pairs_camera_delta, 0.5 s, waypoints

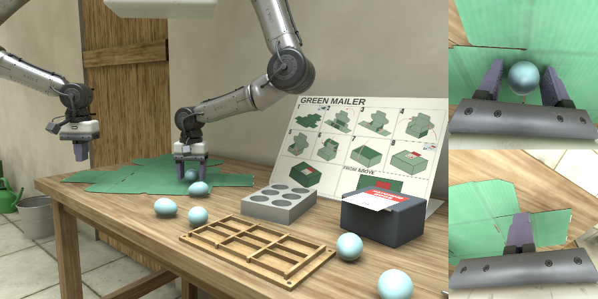R -413 20 977, 0 98 18, -100 -2 9, 0. L -100 79 1033, 0 98 18, -98 -4 21, 58. Base. Camera 291, 0 -98 -18

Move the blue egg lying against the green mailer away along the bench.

R: position x=+0 y=+0 z=+0 grip=+1 | L: position x=+0 y=+0 z=+0 rotation rx=+0.0 ry=+0.2 rz=+0.1 grip=-18 | base forward=+0 left=+0 turn_left=+0.0
